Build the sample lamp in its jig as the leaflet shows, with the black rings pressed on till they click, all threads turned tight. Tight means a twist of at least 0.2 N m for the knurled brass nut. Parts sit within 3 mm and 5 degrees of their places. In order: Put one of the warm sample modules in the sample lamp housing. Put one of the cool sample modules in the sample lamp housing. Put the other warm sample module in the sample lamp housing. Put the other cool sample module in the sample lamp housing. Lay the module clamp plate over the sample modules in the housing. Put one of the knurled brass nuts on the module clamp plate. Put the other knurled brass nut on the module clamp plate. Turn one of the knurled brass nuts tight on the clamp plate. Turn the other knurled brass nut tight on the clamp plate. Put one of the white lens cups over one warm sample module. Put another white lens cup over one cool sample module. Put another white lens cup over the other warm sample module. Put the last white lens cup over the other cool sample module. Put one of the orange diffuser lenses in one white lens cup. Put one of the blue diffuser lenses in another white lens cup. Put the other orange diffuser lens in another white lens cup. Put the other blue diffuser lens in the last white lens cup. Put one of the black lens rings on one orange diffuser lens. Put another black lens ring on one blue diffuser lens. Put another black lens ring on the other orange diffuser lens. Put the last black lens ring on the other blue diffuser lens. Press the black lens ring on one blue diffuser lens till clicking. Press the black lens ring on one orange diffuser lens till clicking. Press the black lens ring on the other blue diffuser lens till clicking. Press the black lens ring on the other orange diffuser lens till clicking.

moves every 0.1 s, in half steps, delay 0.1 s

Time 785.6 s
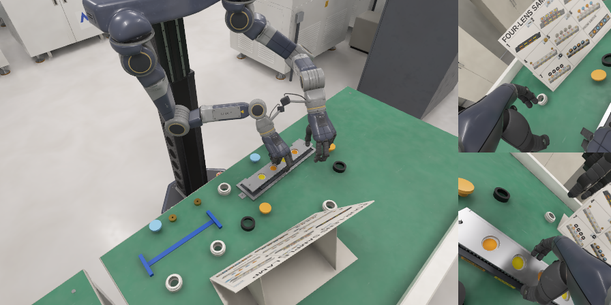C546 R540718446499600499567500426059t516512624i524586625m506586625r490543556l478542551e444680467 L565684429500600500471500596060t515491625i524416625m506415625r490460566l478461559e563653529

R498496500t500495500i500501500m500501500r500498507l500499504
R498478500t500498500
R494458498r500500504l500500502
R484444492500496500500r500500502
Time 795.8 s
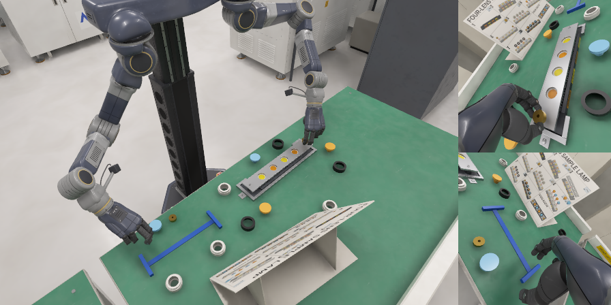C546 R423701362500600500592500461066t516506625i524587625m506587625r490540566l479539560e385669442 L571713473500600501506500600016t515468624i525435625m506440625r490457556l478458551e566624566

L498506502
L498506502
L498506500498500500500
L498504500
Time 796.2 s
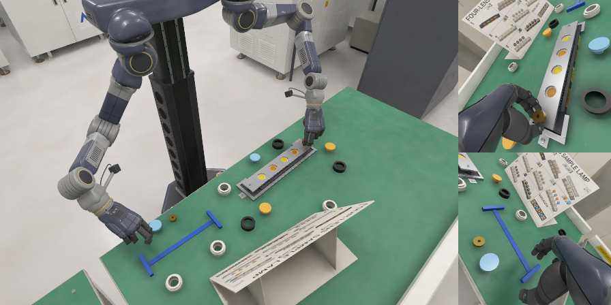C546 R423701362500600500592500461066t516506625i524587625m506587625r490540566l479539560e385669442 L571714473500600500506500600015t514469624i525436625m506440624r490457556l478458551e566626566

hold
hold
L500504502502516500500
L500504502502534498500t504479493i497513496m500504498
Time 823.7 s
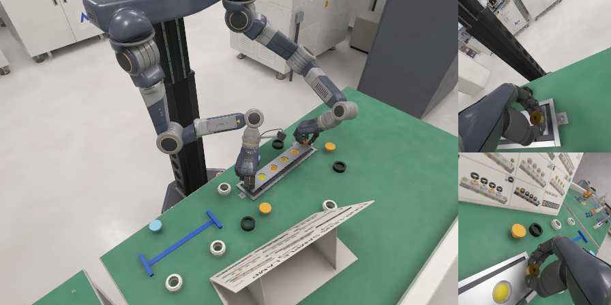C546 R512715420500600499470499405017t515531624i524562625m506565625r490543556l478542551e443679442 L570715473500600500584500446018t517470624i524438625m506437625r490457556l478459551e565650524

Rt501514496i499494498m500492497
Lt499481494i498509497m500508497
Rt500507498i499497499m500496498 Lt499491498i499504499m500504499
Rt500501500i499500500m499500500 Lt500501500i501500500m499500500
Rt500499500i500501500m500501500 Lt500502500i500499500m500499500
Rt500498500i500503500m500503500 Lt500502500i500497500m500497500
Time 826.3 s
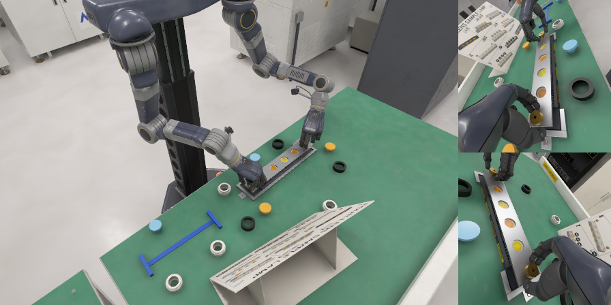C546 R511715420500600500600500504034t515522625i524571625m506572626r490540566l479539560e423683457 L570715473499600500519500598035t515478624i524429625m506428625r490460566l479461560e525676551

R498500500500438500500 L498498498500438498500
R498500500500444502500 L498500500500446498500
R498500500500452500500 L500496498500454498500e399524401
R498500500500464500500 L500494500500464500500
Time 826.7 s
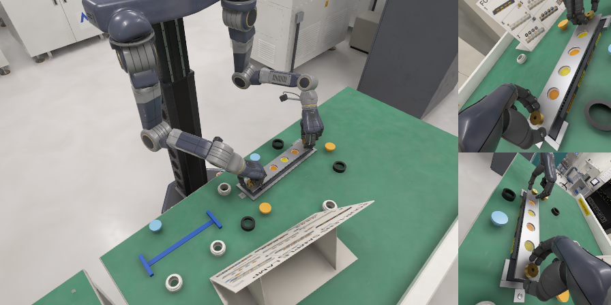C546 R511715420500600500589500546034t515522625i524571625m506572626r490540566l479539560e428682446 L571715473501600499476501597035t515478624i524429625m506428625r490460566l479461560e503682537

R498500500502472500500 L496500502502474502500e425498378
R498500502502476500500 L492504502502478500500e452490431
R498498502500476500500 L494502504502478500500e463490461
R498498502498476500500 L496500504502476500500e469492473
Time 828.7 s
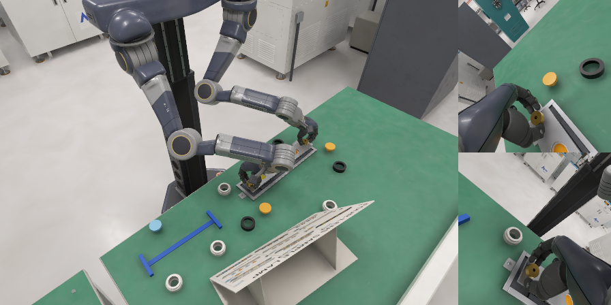C546 R511715420500600500430500571030t515525624i524569625m506569625r490540567l479539560e460659415 L570715473500600501415501447025t515472624i524432625m506431625r490460565l478461559e473665489

Rt500504500i500496500m500495500 Li500504500m500505500r500500501
Li500505500l500500501
Rt500504500i500495500m500495500 Li500506500m500506500
Rt500504500i500495500m500499500 Lt500498500i500501500m500501500
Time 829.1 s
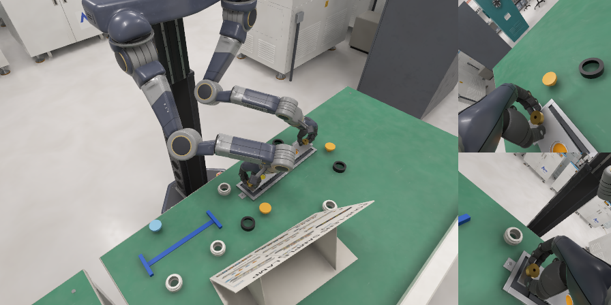C546 R511715419500600501430499571023t515528624i524565625m506566626r490540567l479539560e460659415 L570715473500600501415500448025t515475624i524435626m506435626r490460566l479461559e474664489

Rt500499500i500495500 Lt500492499i499503499m500503499r500500499l500500499
Rt500505499i500498499m500497499r500500499l500500499 Lt501485497i499506498m500506497r500500497l501500497
Rt501513496i499495498m500493497r500500497l500500497 Lt502480494i499510497m499509496
Rt501515496i499494498m500492497l501500497 Lr500500497l501499497
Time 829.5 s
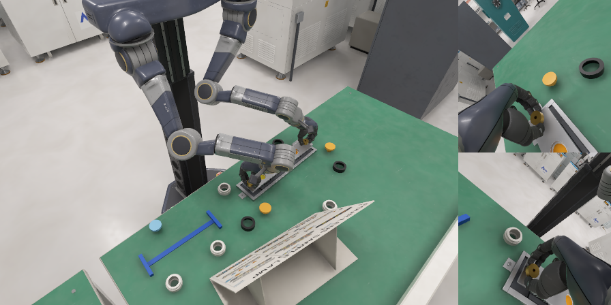C546 R511715419500600501430500571020t515529624i524564625m506565625r490540565l479539559e460659415 L570715473500600500415500448019t515470624i524436625m506436625r490460564l479461557e474664489

R498500502500504500500t501515496i499493498r500500497 L498500502498504500500t502481494i498512497m500511496r500500497l501499497
R498498502500518500500r500500497l501501497 L498498502498518500500r500500497
R498498502498540500500m499492498r500500497 L498500502500538500500r500500497l500500498
R498500502498568500500t502515496m499492497r500500497l500500498 L498502502500566500500i498511496r500500497l500500498
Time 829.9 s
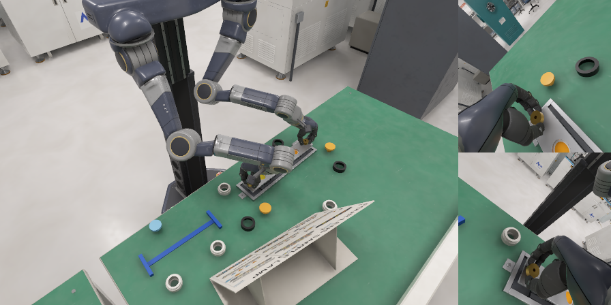C546 R511715419500600500442500581019t515529624i524563625m507564625r490540562l479540555e457661415 L570715473500600500408500461017t516470624i524437626m506437625r491460560l479460554e472666494

R498500502500588498500r500500497l500500498 L498502502500588502500
R498498502500594498500 L498502502500598502500
R500498502500596500500t503516495i498493498m500492497r500501497l500501498 L498500502500598500500r499499498l500499499
R500500502500596500500l500501498 L498500500500598500500
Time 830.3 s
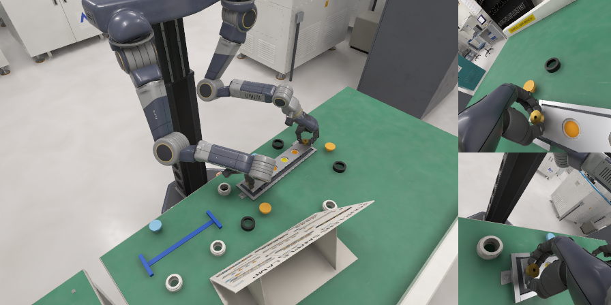C546 R511715420500600500508500600019t515530624i524563625m506564625r490540558l479540553e444671421 L570715473500600501405500530017t516469624i524437625m506437625r490460558l479460552e476676514

R500500500500596500500t502517495i498492498m500491497 L498500500498598500500
R500498500500596500500t502518494i499491497r499501499l500501499 L498500500498598500500t501481494r500499499l500499499
R500498500500598500500t502520493i499489496m499490496 L498500500500598500500
R500500500500598500500r499501499 L498500500500600502500
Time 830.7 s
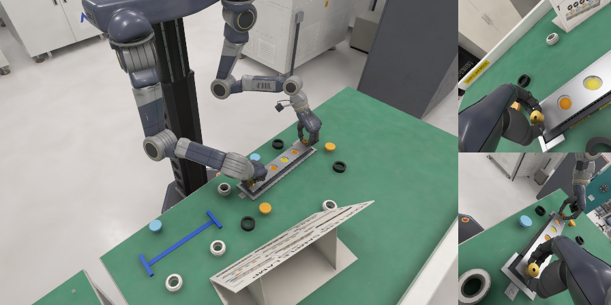C546 R511715420500600500574500567019t516530624i524563625m506564625r490541557l478542551e431680438 L570715473501600501451500587017t516470624i524437625m506437625r490458557l478458551e491682527

R500498500500596500500i498490497r500502499 L498500500498600502500r500498499
R500498500498596500500 L498500500498598502500e624492555
R500498500498596500500 L498498500498596500500
R500498500500594498500 L496500500498594500500
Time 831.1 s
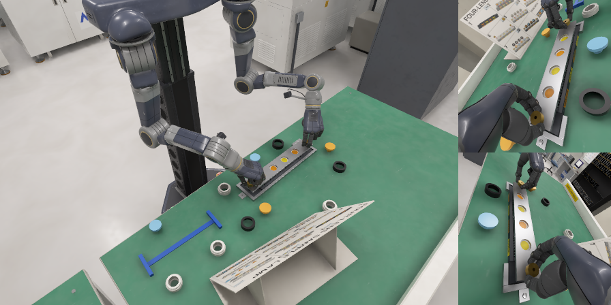C546 R511715420499600500600501500018t516530624i524563625m506563625r490543556l478542551e423682457 L570715473500600500524500597017t516470624i524437625m506437625r490457556l478458551e518680538

R500498498500592498500 L496500500500592500500
R500498498498588500500 L498498500500590500500
R498498498498586500500 L498498500500586502500
R498498498500586500500 L496500500500586500500e585454478
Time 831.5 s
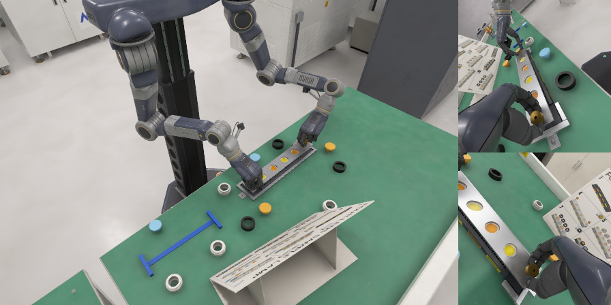C546 R511715420500600500578500437018t516530624i524563625m506563625r490543556l478542551e419682463 L570715473500600500581500559017t515470624i524437625m506437625r490457556l478458551e541672538

R498498498500588500500 L496500500500588500500
R498500498500590502500 L496498500500590500500
R498500498500594502500e572494410 L496498500500594500500e561450454
R496500498500598502500 L496498500500596500500e569432458
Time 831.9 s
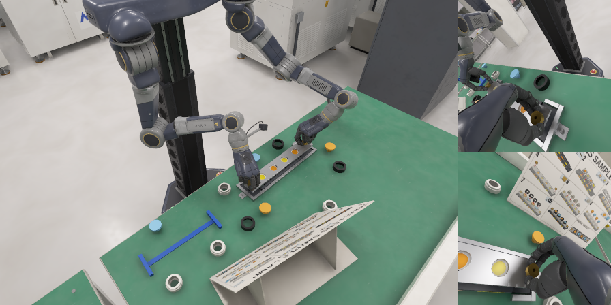C546 R512715420501600500520500402018t515530624i524562625m506563625r490543556l478542551e428682449 L570715473500600500600500493017t515470624i524438625m506437625r490457556l478458551e556661530

R496500496500598502500 L496498500500596500500e571416458
R496498498500572504500 L498498500500570500500e549434467
R494498498502534504500 L498498502500530500500
R494498500
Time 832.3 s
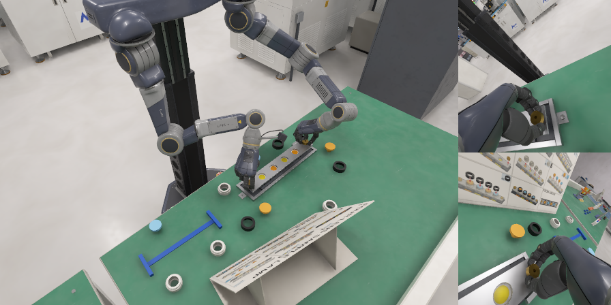C546 R512715420501600500470500405018t515529624i524561625m506563625r490543556l478542551e443679440 L570715473500600500584500445017t516470624i524438625m506437625r490457556l478458551e566649524

R494498500 L498498502500500500500
R494498500500500502500
hold
Rt502520494m500492497 Lt501481494i498510497m500508497
Rt501509498i499496499m500496499 Lt500491498i499505499m500504499
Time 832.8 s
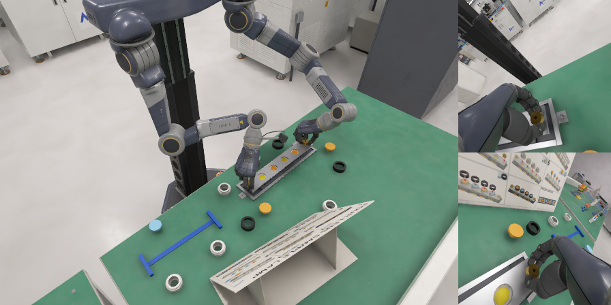C546 R512715420501600500469500405018t515530624i524561625m506563625r490543556l478542551e443679440 L570715473500600500583500445017t516470624i524438625m506437625r490457556l478458551e566649524

Rt500499500i500501500m499500500 Lt500501500i500499500m500500499
Rt500499500i500502500m500501500 Lt500502500i500498500m500499500
Rt500498500i500503500m500503500 Lt500503500i500497500m500497500
Rt500497500i500504500m500504500 Lt500503500i500496500m500496500
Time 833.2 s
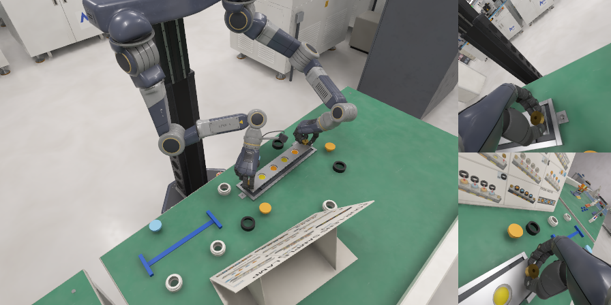C546 R511715420500600500469500405022t515527624i524563625m505564625r490543556l478542551e443679440 L570715473500600500584500445022t515473624i524436625m506436625r490457556l478458551e566649524

Rm500504500 Lt500503500
Lm500497500r500501501l500501501
Rt500501500i500501500r500500503l500500502 Lt501500500m500499500r500501502
R498498500500490500500t500497500i500505500m501503500r500499504l500499503 L496498498500490500500t500503500i500496500m500496500r500502506l500502505
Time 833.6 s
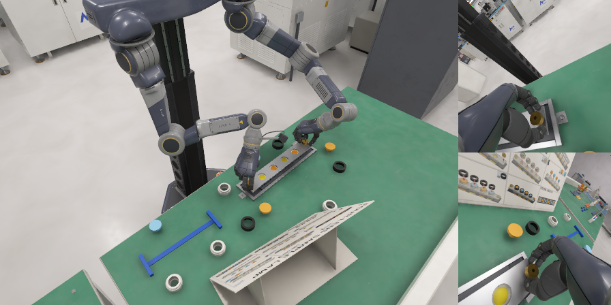C546 R511715420500600500469500405028t515524624i524567625m505568625r490543556l478542551e443679440 L570715473500600500584500445028t515475624i524432625m506431625r490457556l478459551e566649524

R500498500500474500500m501503500r500496505 L496498498500474500500m500497500r500501504l501501504
R498498500500450500500r500498505l501498505 L498498500498450500500r500503504l501502504
R498498500500424498500t500499500r500500504l500499503 L498498502498424500500i499499500r500501505l501501503e481524549
R496498502500408498500r500501503l500500503 L496498502500408500500
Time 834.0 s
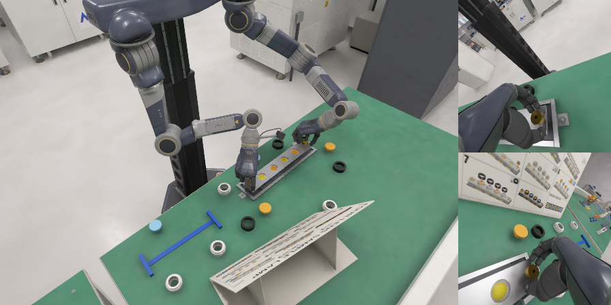C546 R512715419500600500497500400035t515522624i524572625m506571625r490540562l478540556e433681444 L570715473500600500596500471034t515478624i524428625m506428625r490460562l479461556e563652531

R496498504500406498500r500500502l500500502 L496498500500406500500l500500502
R498498502498410498500r500500502 L498500500500408500500e454540565
R500498498498412498500 L498500500500412500500r500500501l500500501
R498500498498414498500r500500501l501500501 L498498500500416500500
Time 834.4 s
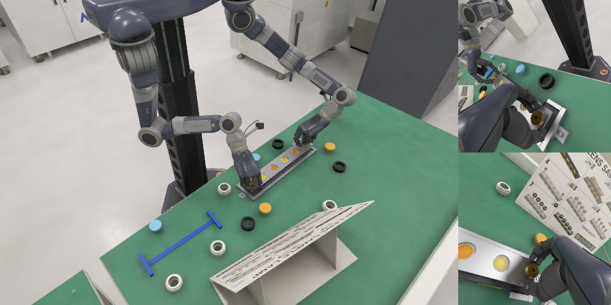C546 R511715420499600501563501422035t515522624i524572625m506571625r490541565l478540559e420682460 L570715473500600500591500541035t515478624i523428625m506428625r490460566l479462559e553662545

R498500498500416498500 L498498500500416500500
R496498498500416498500 L498498500500414500500e413544534
R496498498500412498500l500499500 L496500500500410500500
R498500500500408500500 L496500500502408500500
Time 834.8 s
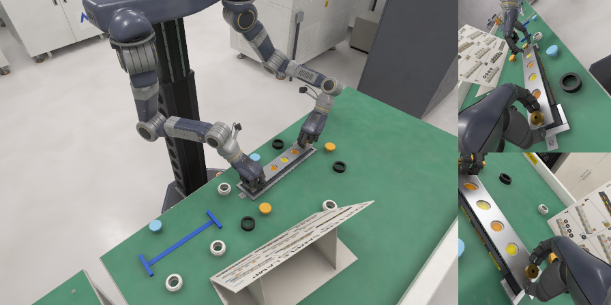C546 R511715420500600500597500476035t515522624i524572625m506571625r490541566l479540559e422682460 L570715473500600500546500589035t515478624i523428625m506428625r490460566l479461559e533672552

R498500498500416500500 L496498500502418500500
R498500498500430498500 L498498500500432498500e399536465
R498500500500438500500 L498500500500440498500
R496498502500452500500 L502494498500452498500e397526395
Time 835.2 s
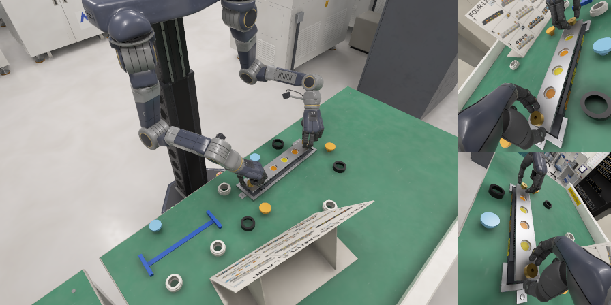C546 R512715419500600500594500535035t515522624i524572625m506571625r490541566l479539559e427682446 L570715473500600500488500599035t515478624i523428625m506428625r490460566l479461559e509681544

R498498500500468500500 L500494498500468498500
R498500500502476500500 L494502502502478500500e429496384
R498500500502478500500 L492504504502480502500
R498498502500478500500 L494502504502480502500e471492467
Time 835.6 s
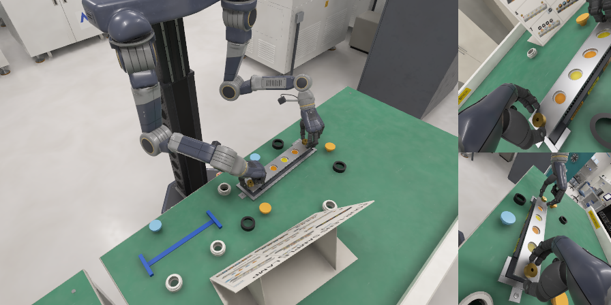C546 R511715419500600501582499557035t515522624i524572625m506571625r490541566l479539559e429680440 L571715472501600499463501593035t515478624i523428625m506428625r490460566l479461559e492681519

R498498504498480500500 L496502504502480500500
R500498502500480500500 L498500502502480500500e478494485
R498500500500478500500 L496500500500480500500e480494493
R498500500500478500500 L498500500500478500500
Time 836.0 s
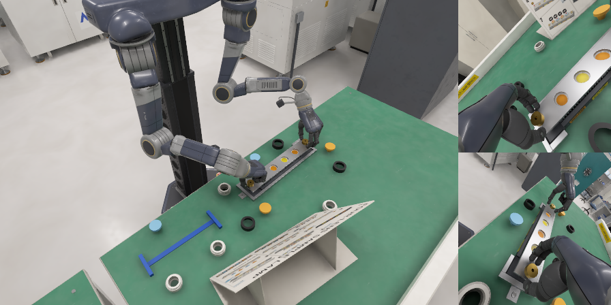C546 R512715419500600500572500570035t515522624i524572625m506571625r490541566l479539559e431679435 L570715473500600500449500586035t515478624i523428625m506428625r490460566l479461559e486679515

R498500502500456500500 L498500502500454500500e462488487
R500500502500426500500 L498500502500424500500
R500498500500410500500 L496500500500410500500
R498498500500408500500 L498498500502406500500
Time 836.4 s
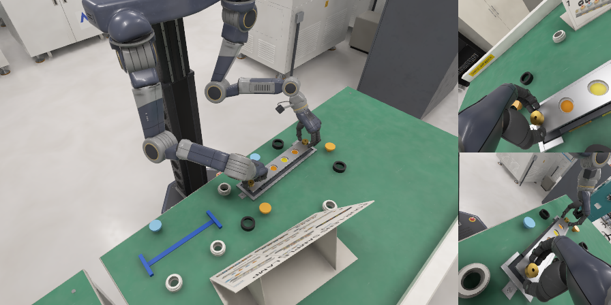C546 R512715420500600500536500593035t515522624i524572625m506571625r490541566l479539559e440673423 L570715473499600499417500556035t515478624i523428625m506428625r490460566l479461559e474673505

R498500500500412500500 L498498500502408500500
R500498502500416500500 L500498500502414498500
R500498502500422500500t500501500m500499500 L500498500502422498500t500499500i500501500m500501500
R500498502500436500500t500507499i499497500m500497499r500500499 L502496500500436498500t500493499i500504499m500504499r500500499l500499500e509456450
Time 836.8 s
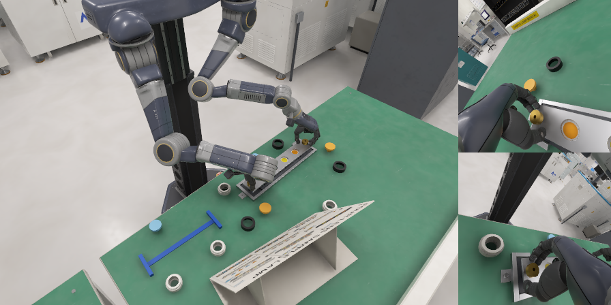C546 R511715419500600500470500595035t515522624i524572625m506571625r490541566l479539559e453664415 L570715473499600500400499492035t515478624i523428625m506428625r490460566l479461559e467653480

R500498502500450500500t500501500i499500500m500499500r500499500 L502496500500448498500t500499500i500501500m500501500r499500500e516514504
R498498504498454500500t501508499i499496500m500496499r500500499l500501499 L502498502500452500500t501491499i500504500m500504499r500500499l500499499e527556537
R498500502498458500500t500499500i501500500m500500501r500500501l500501500 L500500502500456500500t500500501i500499500m500501500r500500501l500500501e542582563
R500498502500476500500t500507499i500496499m500497499r500500499l500500499 L498500504500474500500t500502500i501500500m500500501e535560549
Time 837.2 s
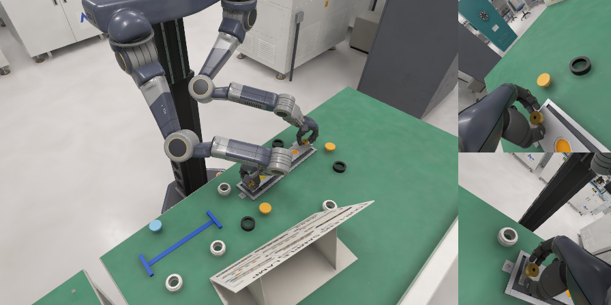C546 R511715419500600500435500576027t515527624i523569625m506568625r490540565l478539559e459659414 L570715472500600500412500453025t516472624i523432625m506432625r490460566l478460559e472662487

Rt500497500i501500500m500501500r500500501l500500501 Li500499500
Rm500501500 L498500500m500499500
R496500500500500500500t500497501i500498501m500497501 Lt500496500i500504500m500506499
Rt500498501i500496501
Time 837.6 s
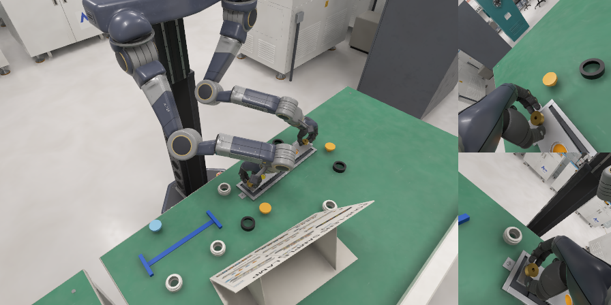C546 R512715419500600500430500571028t515526624i524569625m506569625r490540566l478539559e460659414 L570715473500600500415500447029t515476624i523431625m506431625r490460567l478461560e474665490

Rt500498500i500495500m500495500 Li500504500m500505500
R500498502t500499500i500494500m500499500 Lt500496500i500504500m500499500
Rt500499500i500493500 Lt500501500i500504500
Rt500503500i499498499m500498499 Lt499500500i499500500m500501500
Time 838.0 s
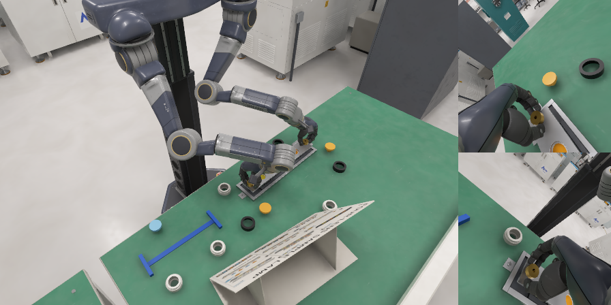C546 R511715420500600500430500571026t515524624i524564626m506566626r490540566l478539560e460659414 L570715473500600500415500447022t515472624i524435625m506435625r490460567l478461560e474665490

Rt501510498i499495498m500494498r500500498l501500498 Lt500492498i499503499m500505499r500500498l501500499
Rt501517496i498492497m500491497r500500497 Lt501485496i499506498m500508498r500500497l501500497
Rt502519494i498489496m499489496r500500497l501500497 Lt501488497m500506498r500500497
Rr500500497 Lt501487496i499506498m500507497r500500497l501500497
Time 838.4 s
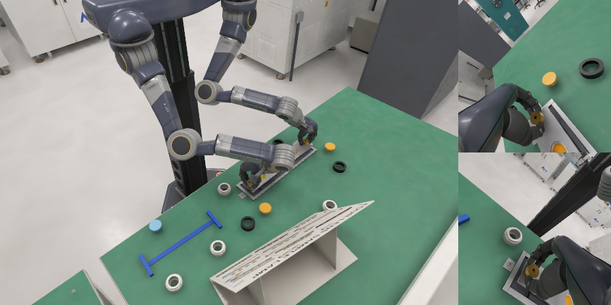C546 R511715420500600500430499571019t515529623i524562626m507564625r490540564l479539558e460659414 L570715473500600500415500447019t515471624i523436625m506436625r490460564l479461558e474665490

R500498502500504500500t502518494i498488496m499488495r500500497l501500498 L500500502500504500500t501487496i499507498r500500497l501500497
R500498502500518500500m500489496r500500497l500500498 L500500502500516500500r500500497
R500498502500536498500t501517495r500500497l500500498 L498498500500536500500r500500497l500500498
R500498502498564498500r500500497l500500498e460520499 L498500502500564500500r500500497l500500498
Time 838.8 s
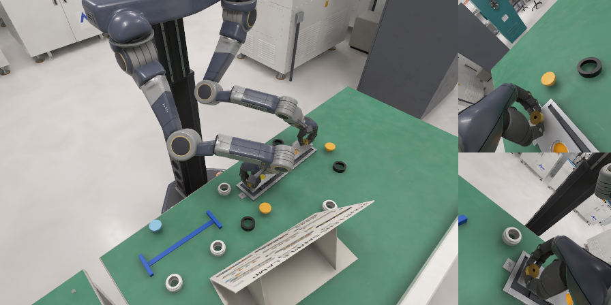C546 R511715419500600500437499578018t516530623i524562625m506563625r490540561l479540555e457660415 L570715473500600500411500455019t515471624i523436625m507436625r490460561l479461555e473667494

R500498502500586500500 L498502502500588500500
R500498500500596500500r500501498l500501498 L498500502500596500500t501486496m499507497r500499498l500499498
R500498500500598500500 L498500500500598502500t501484495i499508497m499508497
R500498500500598500500 L500500500500598502500t501482495i499510497m499509497
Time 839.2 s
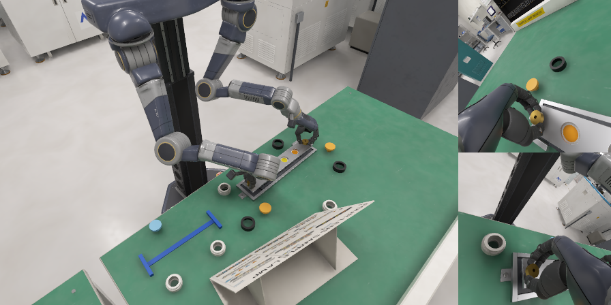C546 R511715420500600500497500600018t515530624i524562625m506563625r490541558l479540553e444669419 L570715473500600501402500519019t515470624i524436625m506436625r490460558l479460552e476676515

R502498500500596498500r499501498l500501499 L500500500498598500500t502481494m500509497r499499499l500499499
R502498500500596498500 L498500500498598500500
R500498500500598500500 L498500498498598502500r500499499l500499499
R500498500500598500500t501518494r500502499l500501499 L498500498498600502500
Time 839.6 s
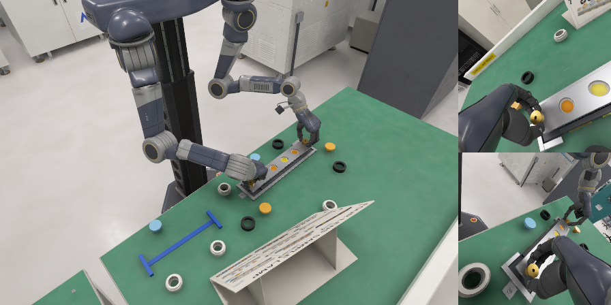C546 R511715420500600501566500576018t516529624i525562625m506563625r490542556l478541551e431679436 L570715473500600501441500581018t515470624i524437625m506437625r490459557l478459551e491681527

R500498498498596500500 L498498498498600500500
R500498498498596500500 L498500498500598500500t501480493r499499499e624496555
R500498498500596500500 L496500498500598502500
R500498498500594500500 L496500500500596502500
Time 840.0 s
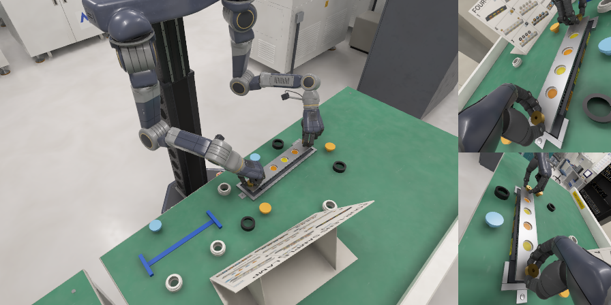C546 R511715420500600500599500511018t516529624i525561625m506562625r490543556l478542551e423683456 L570715473501600500513499599018t517471624i524437625m506438625r490458556l478458551e517681538

R498498498500592500500 L496500500500594502500
R498498498500588500500 L496498500500588502500
R498498498500586500500 L496498500500586500500
R498498500498586500500 L496498500498584500500
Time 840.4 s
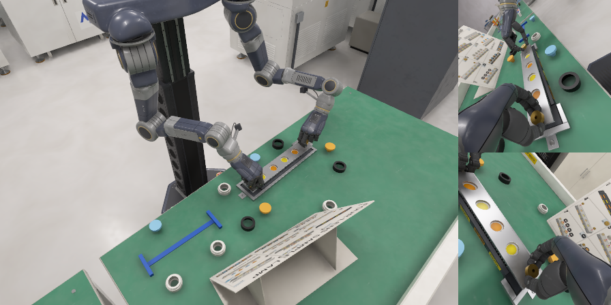C546 R512715420499600501584501445018t516529624i524561625m506562625r490543556l478542551e420682462 L570715473500600501574500567018t516470624i524437625m506438625r489458556l478458551e540672538

R498498500498584500500 L496498500500584500500t499484495i498507498m500505498r500499500e573454470
R496498500500586500500 L496498500500586500500
R496498500500592500500 L496498500500592500500t498486496i499506498m500504498e561450454
R496500498500598500500 L496498500500596500500i499507498m500505498e567436458
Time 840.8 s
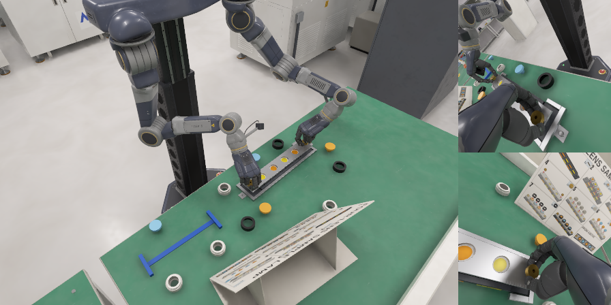C546 R512715420500600500533500405018t515529624i524561625m506562625r490543556l478542551e428682449 L570715473500600500600500507018t516471624i523436625m506438625r490457556l478458551e555662530

R496500498502598502500 L496498500500598500500t499483495i499508498m500506498e571420458
R496498500502580502500t502520494i498491497 L498498500500578500500t499481494i499509497m500507497e555428462
R496498502500542502500 L498498500500538500500t499483495i499508498m500506498
R496498502 Lt499485496i499507498
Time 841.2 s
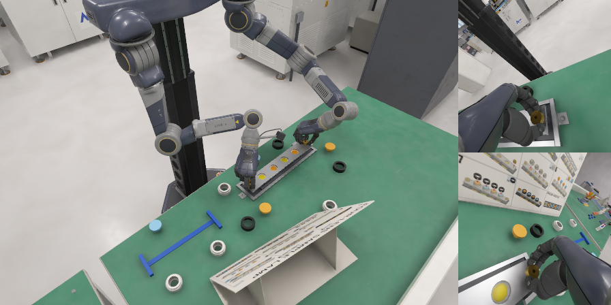C546 R512715419501600499471500404018t514529624i524560625m506563625r490543556l478542551e442678440 L570715473500600500584500446018t515470624i524436625m507437625r490457556l478458551e566649524

Lt500487496m499505498
L498498502500500500500
hold
hold
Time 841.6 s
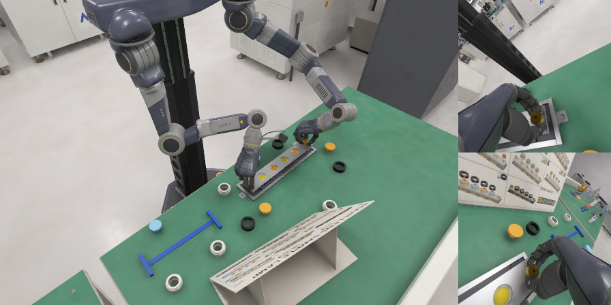C546 R512715420500600500469500405018t514529624i524561625m506563625r490543556l478542551e443678440 L570715473500600500584500445018t515470624i524436625m506437625r490457556l478458551e566649524

hold
hold
R496496500 L496498500
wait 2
Rt502515495i498492497m500492496 Lt500490497i499505498m500504498
Rt501506499i499497499m500497499 Lt500496499i500502499m500502499
Rt500499500i500501500m500501500 Lt500501500i500499500m500499500
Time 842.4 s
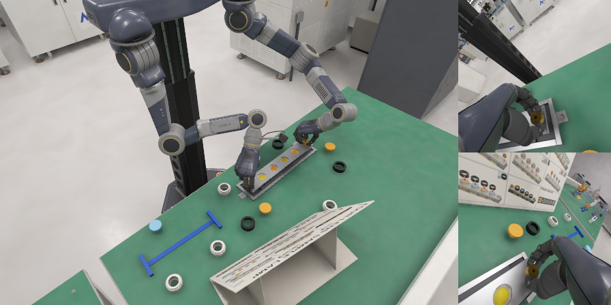C546 R512715420500600500469500405019t515528624i524562625m506563626r490543556l478542551e443678440 L570715473500600500584500445020t515471624i524436625m506437625r490457556l478458551e566649524

Rt500498500i500502500m500502500 Lt500502500i500498500m500498500
Rt500497500i500503500m500503500 Lt500503500i500497500m500497500
Rt500496500i500504500m500504500 Lt500503500i500496500m500496500
Ri500506500m500504500r500499502l500499501 Li500497500m500497500
Rt500499500r500498506l501498505 Lm500497500r500502504l500501501
